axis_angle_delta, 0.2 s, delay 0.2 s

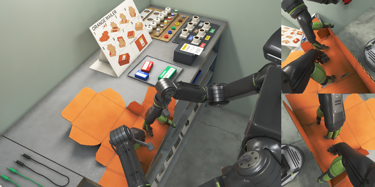R 414 -56 858, -39 -21 -90, 79 43 -44, 93, tips 16 -12 123, 21 94 127, 4 97 125, -12 94 122, -27 95 107. L 463 66 837, 1 -1 -100, -7 100 -1, 57, tips 15 -10 124, 20 -82 125, 4 -82 125, -12 -83 122, -28 -85 109. Base. Camera 119 696 1797, 34 -66 -67, -89 -46 0

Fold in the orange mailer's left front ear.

right position: -0.1 -0.1 -0.9; rotation: -0.53 0.84 0.04 1.0; gripper: 9.0; thumb: 0.0 0.5 0.1; index: 0.0 0.3 -0.1; middle: 0.0 0.1 0.0; ring: 0.0 0.0 0.0; little: 0.0 0.0 0.0
left position: 0.0 0.1 0.8; rotation: 0.60 0.76 -0.26 0.6; gripper: 5.2; thumb: 0.1 -0.6 0.0; index: 0.0 0.3 0.0; middle: 0.0 0.0 0.1; ring: 0.0 0.2 0.0; little: 0.0 0.3 0.0
base: 0.0 0.0 0.0
